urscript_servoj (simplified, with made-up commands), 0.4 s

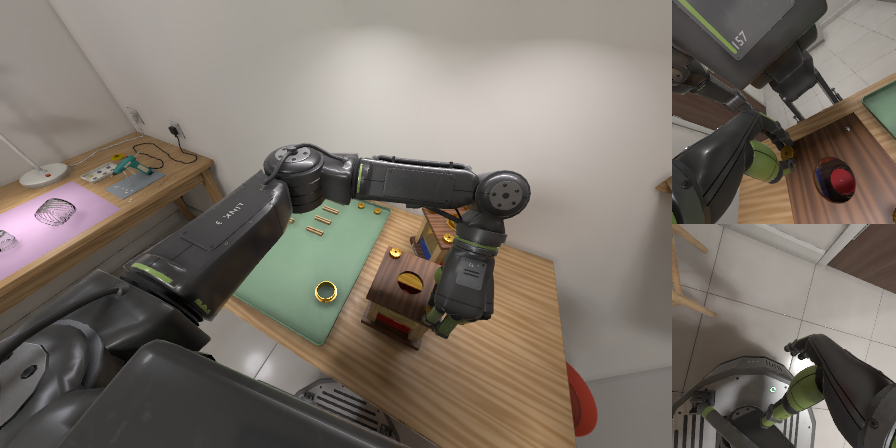R joints -35 13 -4 41 -93 9 -134, -63 -312 445, 37 52 -77, -38 -67 -64, 96, tips 15 -12 123, 21 106 124, 4 106 125, -13 107 122, -28 104 102. L joints 88 -3 -88 82 125 -96 -94, 297 -92 1018, -1 0 -100, 100 -2 -1, 17, tips 16 -30 125, 24 -61 126, 7 -63 125, -10 -43 56, -22 -41 51. Torso joints 457. Base. Head 19 48. Camera 96 23 1424, 63 22 -74, 32 -95 0
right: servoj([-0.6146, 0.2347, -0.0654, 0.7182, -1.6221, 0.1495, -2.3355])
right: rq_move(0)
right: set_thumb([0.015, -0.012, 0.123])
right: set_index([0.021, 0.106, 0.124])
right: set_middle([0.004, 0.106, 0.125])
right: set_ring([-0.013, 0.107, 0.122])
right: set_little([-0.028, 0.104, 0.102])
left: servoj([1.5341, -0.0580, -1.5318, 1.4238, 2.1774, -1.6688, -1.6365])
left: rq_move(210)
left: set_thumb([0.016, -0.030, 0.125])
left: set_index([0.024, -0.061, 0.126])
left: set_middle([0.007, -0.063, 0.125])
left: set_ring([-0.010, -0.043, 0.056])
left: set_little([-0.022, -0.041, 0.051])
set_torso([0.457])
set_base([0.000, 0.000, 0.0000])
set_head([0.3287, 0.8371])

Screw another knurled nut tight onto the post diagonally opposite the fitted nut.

right: servoj([-0.6139, 0.2343, -0.0650, 0.7172, -1.6212, 0.1497, -2.3369])
left: servoj([1.5375, -0.0587, -1.5289, 1.4234, 2.1813, -1.6715, -1.6352])
left: rq_move(183)
left: set_thumb([0.016, -0.024, 0.124])
left: set_index([0.024, -0.068, 0.126])
left: set_middle([0.007, -0.070, 0.125])
left: set_little([-0.021, -0.041, 0.051])
set_base([0.000, 0.000, 0.0001])
